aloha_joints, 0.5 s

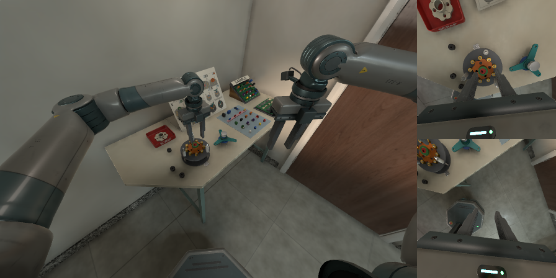R joints 106 56 -84 131 -71 98 -104, 438 -263 1008, 0 0 -100, 0 -100 0, 50. L joints 87 17 -85 90 87 -94 102, 624 18 881, 0 0 -100, 49 -87 0, 50. Torso joints 620. Base. Camera 137 -6 1348, 71 -5 -70, -7 -100 0
[1.521, 0.290, -1.476, 1.564, 1.521, -1.647, 1.779, 0.39, 1.845, 0.981, -1.473, 2.279, -1.242, 1.714, -1.811, 0.39, 0.620, 0.000, 0.000, 0.000]

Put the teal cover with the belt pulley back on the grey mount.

[1.563, 0.012, -1.482, 1.156, 1.527, -1.646, 1.652, 0.39, 1.848, 0.979, -1.471, 2.277, -1.238, 1.716, -1.810, 0.39, 0.618, 0.000, 0.000, 0.000]
